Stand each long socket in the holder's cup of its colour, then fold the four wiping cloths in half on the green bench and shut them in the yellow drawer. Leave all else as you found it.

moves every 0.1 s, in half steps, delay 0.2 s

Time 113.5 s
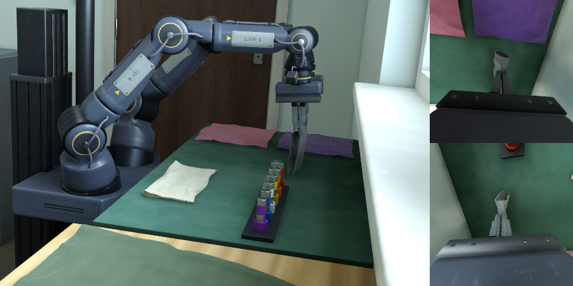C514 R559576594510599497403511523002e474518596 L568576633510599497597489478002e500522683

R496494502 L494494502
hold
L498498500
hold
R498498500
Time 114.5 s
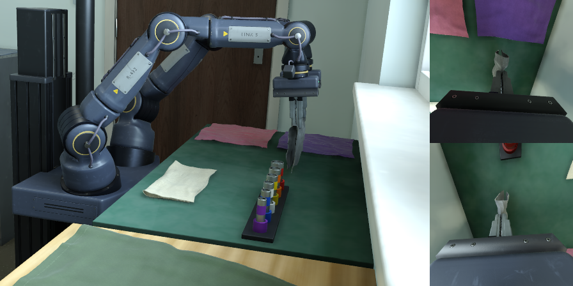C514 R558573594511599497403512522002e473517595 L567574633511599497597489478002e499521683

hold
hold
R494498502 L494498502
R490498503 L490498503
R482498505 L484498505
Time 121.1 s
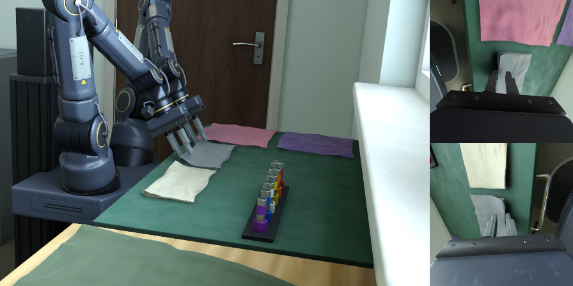C514 R488601611551585488417552519018e416501574 L497601650551585488583448481018e451504718

R478462504501502508507 L477462506503500508507
R488460503503500514500 L488460505505500514500
R506464502504500520504 L504464502505500518504
R522470500504500522500 L522470500504500522500
R532476499504500524505 L532476499506500525504
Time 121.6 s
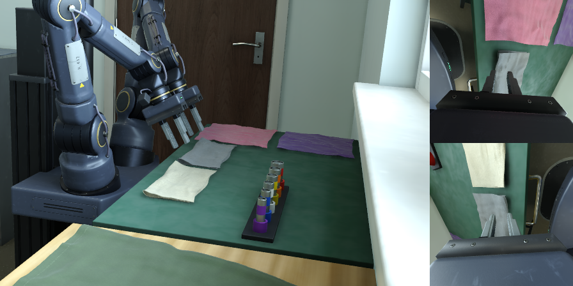C514 R485592612544589490413545520029e414504565 L494592651544589491587455480029e445505723

R541484495506500527500 L540484497506500527500
R544492495506500525505 L544492497506500527506
R546498496506500525500e538484577 L548498496506500525500
R548504496506500525505 L548504496506500525505
R548506496506500525500 L548508496506500525500
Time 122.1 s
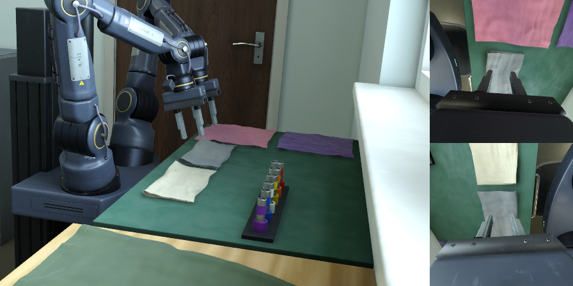C514 R494588612522597495405523522039e421500580 L504588651521598495595478478039e455503715

R548506496506500525500 L548506496506500525500
R538506497505500518500 L536504497505500518500
R522504498503500510500 L522502498501500510500
R508500499502498504500 L508500499500500504500
R500500500500498502503 L502500500500500502503
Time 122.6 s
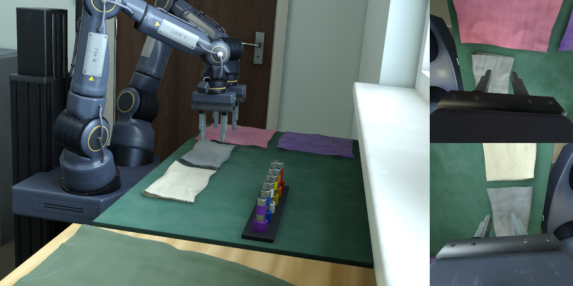C514 R506589611502600499403502523044e436500593 L515589650501600500597499477044e468504706

R498498500500500500500
R498498500 L498498500
hold
hold
hold
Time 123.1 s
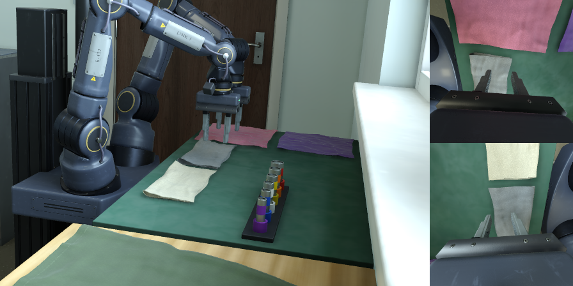C514 R507589611500600500402500522047e437500594 L516589650499600500597501477047e469504706

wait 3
R498498500
hold
hold
R498498500 B500503500
B500512500
B500525500
B500538500
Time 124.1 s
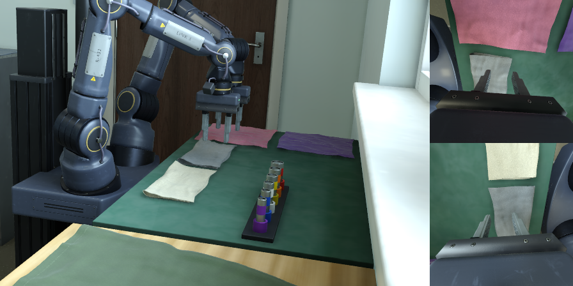C514 R507589612500600500402500522047e437500595 L516589651500600500597500477047e469504708

B500548500
B501557500
B501562500
B500564500
B500564500
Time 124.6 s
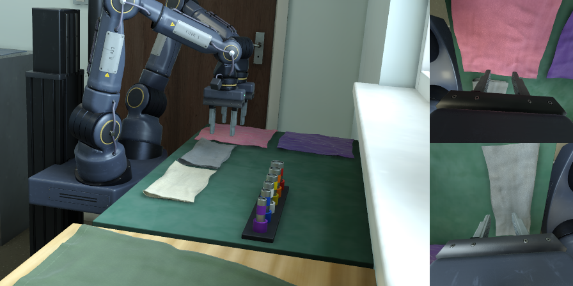C514 R513589638500600500402500522047e443500621 L522589677500600500597500477047e475504733

B500562500
B500555500
B500548500
B501537500
B500524500
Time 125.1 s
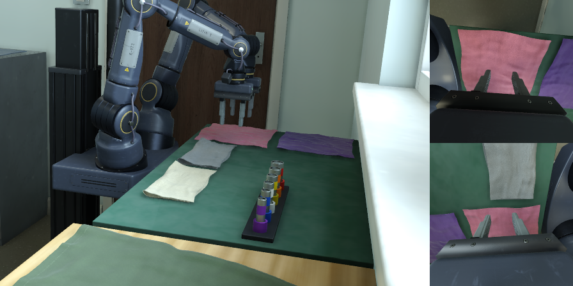C514 R520589668500600500402500522047e450500651 L529589708499600500597500477047e482504763

B500511500
hold
hold
hold
hold
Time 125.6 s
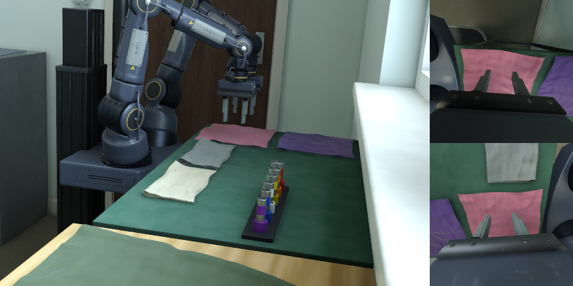C514 R522589674500600500403500522047e451500657 L531589713500600500597500477047e483504770

hold
hold
R498508500 L498506500
R498516500 L498516500
R498528500 L498528500
R496536500 L498534498
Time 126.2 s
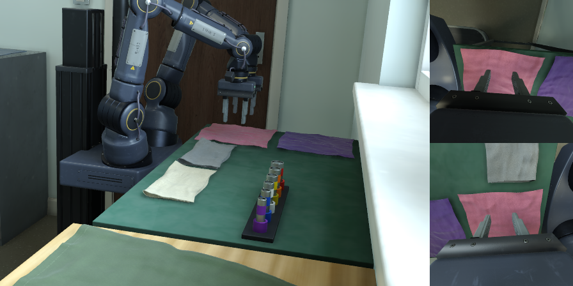C514 R522590674500600500402500522047e452501657 L531590713500600500597500477047e484504769

R496540500 L498538498
R498536500 L500538498
R498530500 L500530500500498498500
R498522500 L498522500
R496512500 L498510500
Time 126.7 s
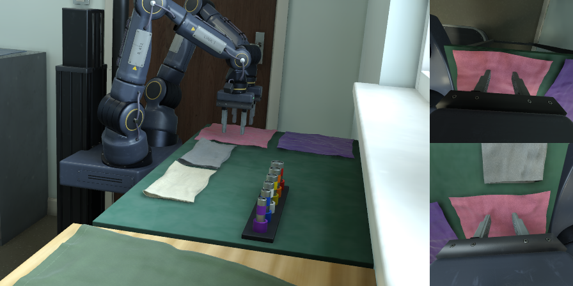C514 R521600674500600500403500522047e456501659 L531600713500600500597501477047e488505767

hold
L498498500
hold
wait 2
R500502500 L498502500
R500508500 L498508500
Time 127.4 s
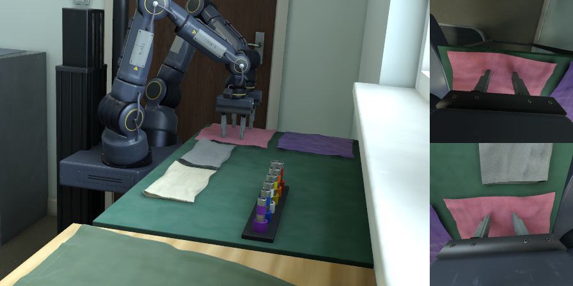C514 R521602674500600500402500522047e456502660 L531602713500600500598500478047e488506767

R498510500 L498512500
R498510500 L498512500500502500500
R498510500 L500510500
R500508500 L500508500500500500497
R500508500500500502497 L500508500500500500509
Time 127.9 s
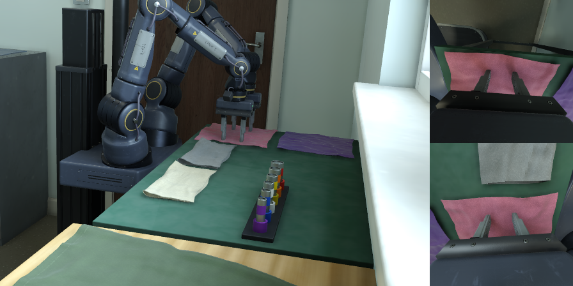C514 R521604674500600500402500522047e457502660 L531604713500600500597500477047e489506766

R498508500500500500509 L500506500
R498506500 L500504500
R498504500
R500504500500500500496 L498504500500500500496
hold
hold
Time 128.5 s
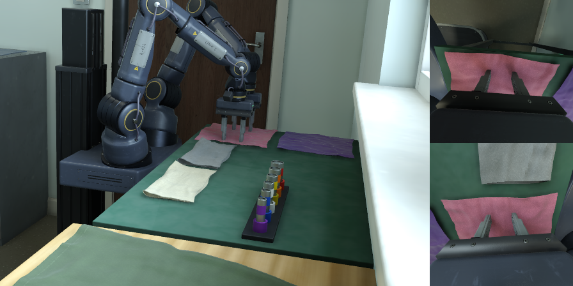C514 R521604674500600500402500522046e458502660 L531604713500600500597500478046e489506766

L498502500
hold
R498502500 L498504500
R498504500500500500494 L498504500500500500494
hold
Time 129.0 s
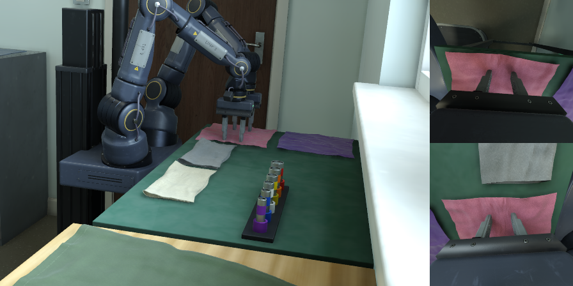C514 R521604674500600500402500522042e458502660 L531604713500600500597500478042e489506766

hold
hold
R498504500500500500494 L498504500500500500494
hold
hold
hold
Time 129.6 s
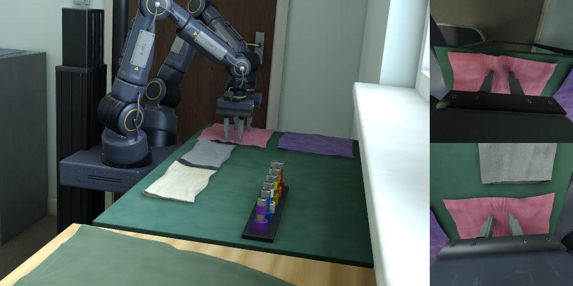C514 R522604674500600500402500522032e458502660 L531604713500600500597500478032e489506766

R498504500500502500493 L498504500500500500493
hold
hold
hold
R498504500500500500494 L498502500500500500494
hold
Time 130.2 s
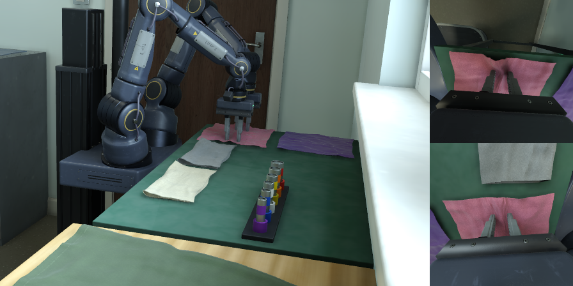C514 R522604674500600500403500522026e458502660 L531604713500600500597500478026e489506766

L498504502
hold
R498504500500500500494 L498504500500500500494
hold
hold
hold
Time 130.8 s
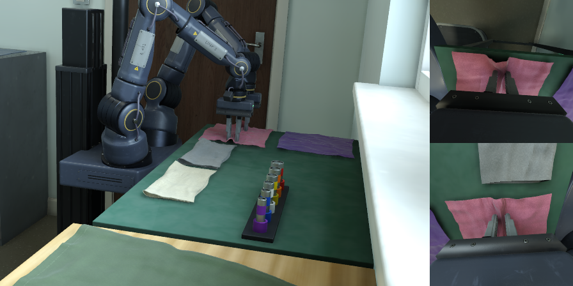C514 R522604674500600500403500522016e458502660 L531604713500600500597500478016e489506766

R498504500500500500494 L500504500500500500494
hold
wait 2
R498504498500500500497 L498504502500500500497
R498504498500500500504 L498504502500500500497
L498504502500500500497
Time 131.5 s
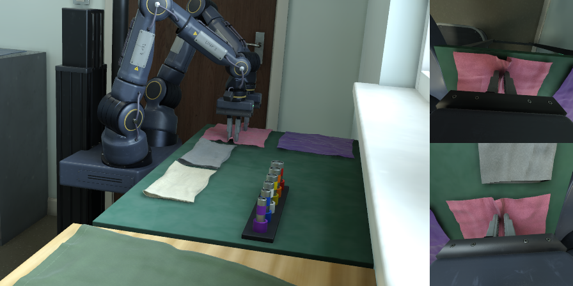C514 R522604674500600500402500522007e458502660 L531604713500600500597500478007e489506766

R496504500
R496504500500500500490
hold
hold
hold
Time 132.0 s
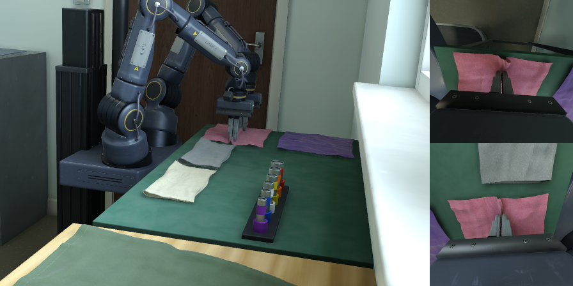C514 R522604674500600501402500522002e458502660 L531604713500600499597500478002e489506766

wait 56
R498502498 L498500500
R498496498 L498496500
R498486498 L498486500
R498476500 L498476502
R498468500 L498468502
R498464498 L498464500
R498462498 L498462498
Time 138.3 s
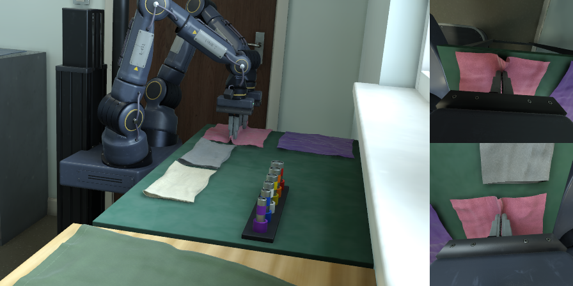C514 R522601674500600501402500522002e455501659 L531601713500600500597500478002e487505767

R498462498 L498462500502500500500
R500462498498502502500 L500460500
R502464496 L502464498
R506464496 L504464498
R506464496 L506464498
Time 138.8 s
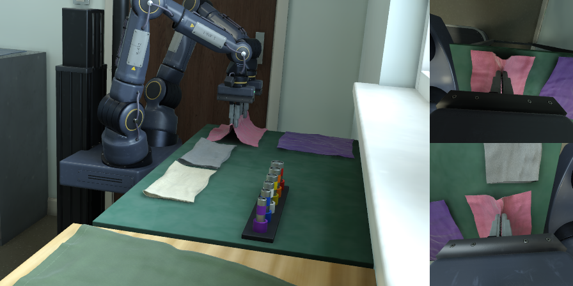C514 R522591674499600500403500523002e452501656 L531591713500600500597500478002e484505769

R508464495 L510464497
R510466495 L512466497
R515468493 L514468495
R517468493 L514466495
R517472493 L516470495
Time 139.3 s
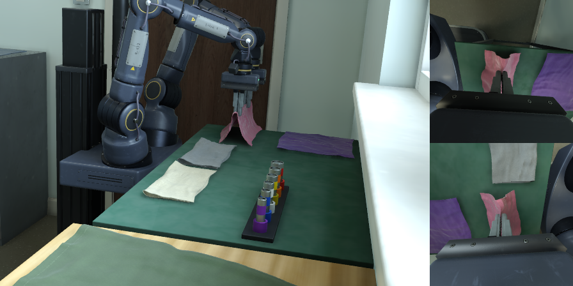C514 R525581673499600500403499523002e452501655 L534581712500600500598500478002e484504769

R519474493e509502513 L521474494
R523480492 L525482492
R527484490 L527486492
R529490490 L529490492
R531494490 L531494492
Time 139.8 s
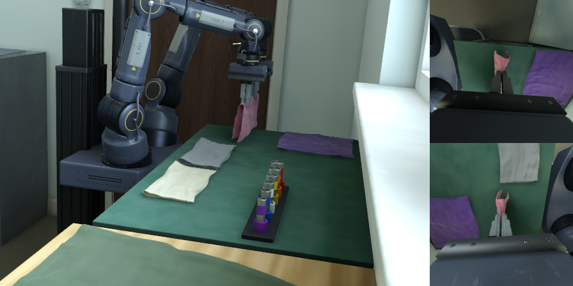C514 R530575671499600500403499523002e456501657 L539575710500600500598500478002e487505766

R529498490 L529496492
R525498490 L525498492
R517498493 L516498495
R508498497 L510498499
R504498498 L504498500
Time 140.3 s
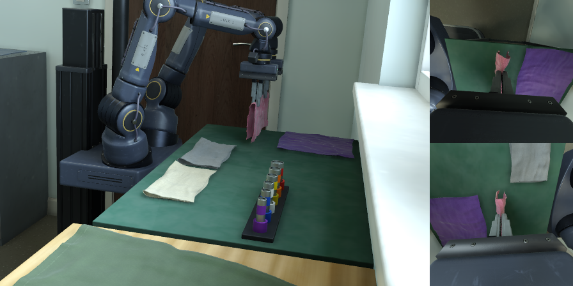C514 R538574668499600500403499523002e462503659 L547574707500600500597501478002e492507762

L500500500
hold
hold
hold
hold
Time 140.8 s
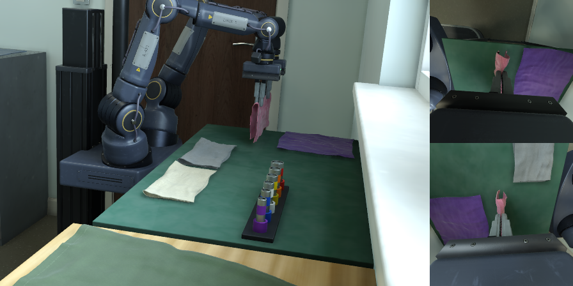C514 R539574668499600500403499523002e463503659 L548574707500600500598500478002e493507762

hold
hold
hold
hold
hold
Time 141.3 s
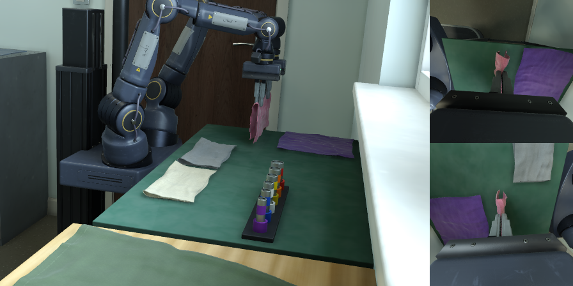C514 R539574668499600500403499523002e462503659 L548574707500600500598500478002e493507762

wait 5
R496502500500500496500 L496502500500500496500
R494506500498498494500 L494506500498500494500
R490512501497498492500 L490512499499500492500
R488518503497498488500 L488518501497500488500
R482522505497500484500 L482522503495500484500
R474524504497500482500 L474524504495500482500
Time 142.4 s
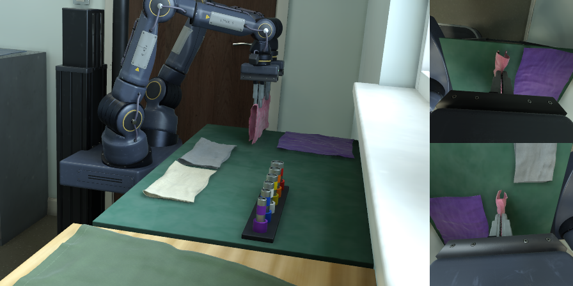C514 R538576668504600499403504522002e459502658 L547576707504600499597496478002e490506764

R471522506495500482500 L470524504497500482500
R469522508495500482500 L467524505495500482500
R467522507495500484500 L467522507495500484500
R465522507497500486500 L465520507497500486500
R465522507497500488500 L465520507497500488500
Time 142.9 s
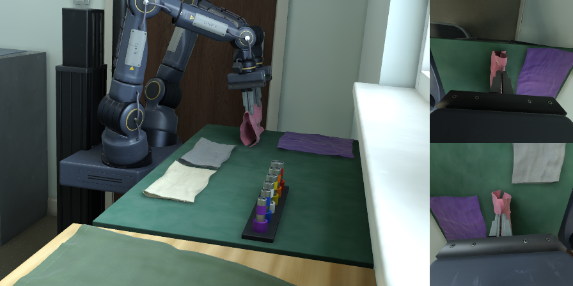C514 R532582670520598495405521521002e447500653 L540583708520598495595479479002e480504771

R463520507497500488500 L465520507497500490500
R463520509497500488500e467498485 L465520507497500490500
R463520509499500488500e469500488 L463520507499500488500
R465520507499500490500e473500486 L463520509499500488500
R465520507497500490500e477502482 L465520507497500490500
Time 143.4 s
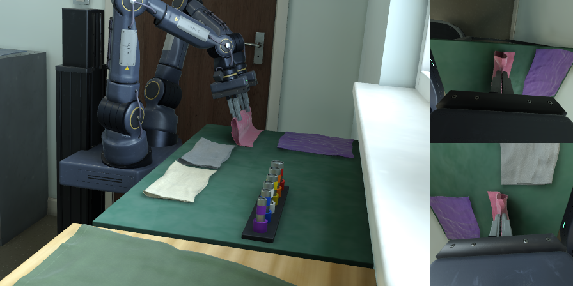C514 R522588672531595493408532521002e438499649 L531588710531595493592468479002e473503775

R465520507497500490500 L465520507497500490500
R463520507497500488500 L463520507497500490500
R465520507497500488500 L463520507497500488500
R465520509497500490500 L465520509499500488500
R465520507499500490500 L465520509499500490500
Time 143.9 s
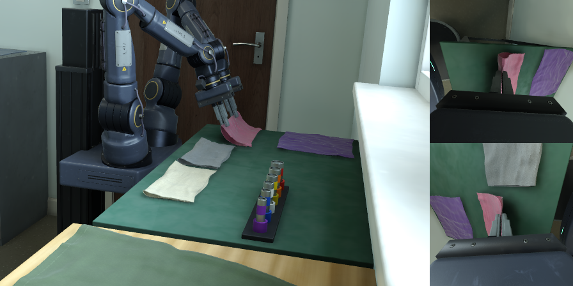C514 R513594674541591491411542520002e432500644 L522594712541591491589458480002e468503780

R465520507499500490500 L465520507497500490500
R467518505499500490500 L469516506497500490500
R473514506499500492500 L475514506499500492500
R482510505498500494500 L482510505
R488506503 L488506503500500498500
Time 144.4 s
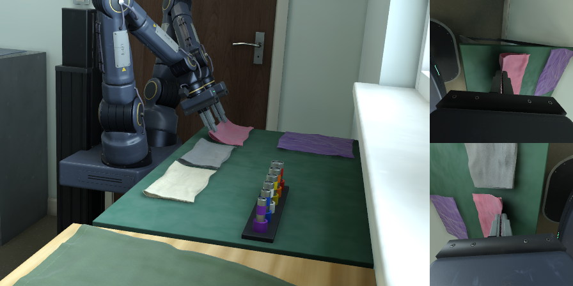C514 R505599676549586489416551519002e430500641 L514599714550586489584449481002e465504782

R494504502498500498500 L494502502
R498500500
hold
hold
hold
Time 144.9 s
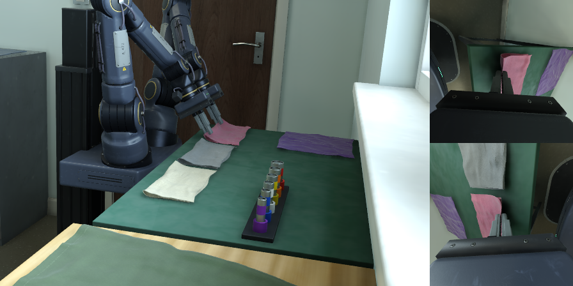C514 R503601676551585488417553518002e429500642 L512601715551585489583448481002e465504782

hold
R500500500
hold
hold
R500500500500500500516 L498500500500500498516
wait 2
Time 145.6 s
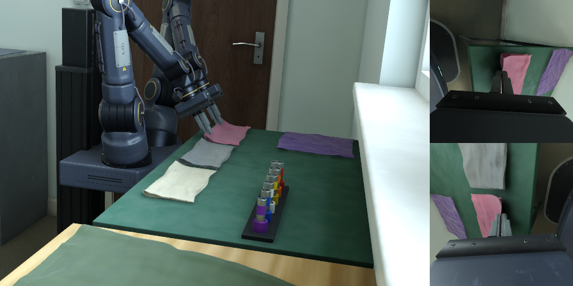C514 R503601676551585488417553518002e429500643 L512601715551585489583448481002e465504782

hold
hold
hold
R494494502500500502500 L496494500500500502500
R488486501502500502500 L490486501500500504500
R484478503502500504503 L484478503500500504503
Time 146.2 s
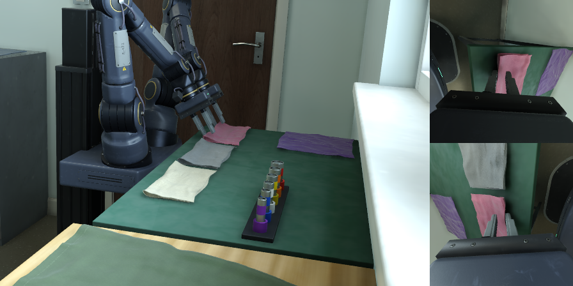C514 R503601676551585488417553518018e429500642 L512601715551585489583447481018e465504782

R482472503502500506505 L482470505502502506505
R486466503503500508500 L490464505501502510500
R498462500503500512504 L502464500503500512503
R525464494503500516500 L527466494505498516500
R547470490504500520503 L549470490504500520504
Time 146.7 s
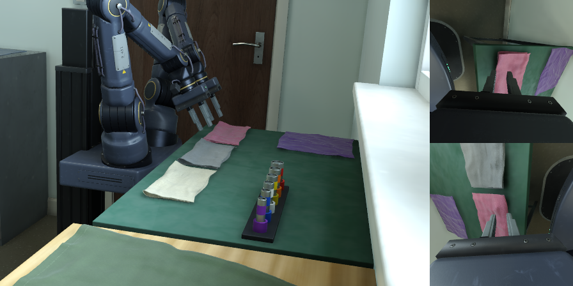C514 R499594677546588490414547520027e429503630 L509593716546588489586453480027e459506788

R559472487504500522500 L561472489504500522500
R563476485504500522503e520480580 L563476487504500522500
R565484485505500516500 L565484487505500516500
R569492487503500512503 L567492487503500512505
R569498487501500510500 L569498485503500510500
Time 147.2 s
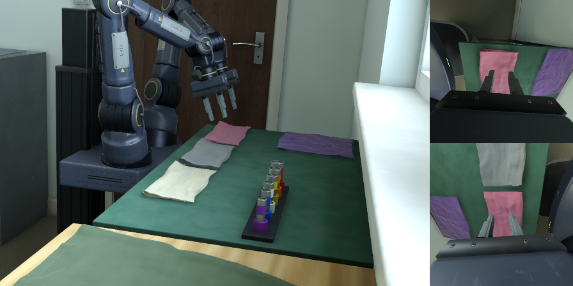C514 R513586674529596494407529521033e433500646 L522586713528596493593471479031e469503778

R569500485501500510500 L571502486503500510500
R569500485503500510500 L571502486501500510500
R571502486503500510505 L569500485501500510505
R569502487503500508500 L567500487503500508500
R567500485503500508500e576522532 L569500485503500508500
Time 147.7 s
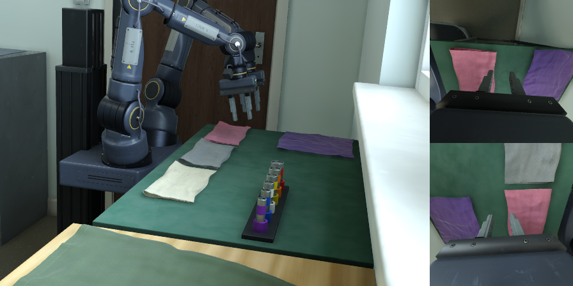C514 R532586670518598496404519522041e451501660 L541586709518598495596482478041e484504767

R567500485501500510500 L569500485501500508500
R569500487501500510505 L569500487501500510505
R569500487503500510500 L567502487503500510500
R569502485503500508500 L567504485503500508500
R570508483502500506500 L570508483502500506500
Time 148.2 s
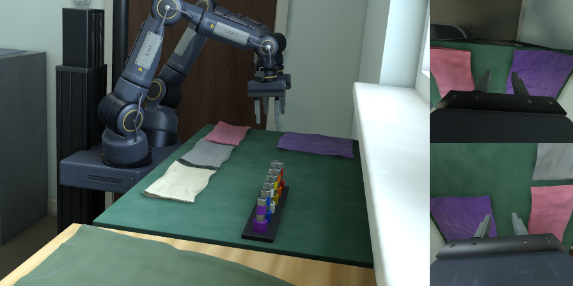C514 R551587667509600498403509522046e472508666 L560587706508600498597492478046e500511757

R567512485502500504500 L569512485500500504500
R569514485502500504500 L569514485500500504500
R569516485502500504500 L567516487502500504500
R569518485 L569516487
R565518487500500502500 L567518485502500502500
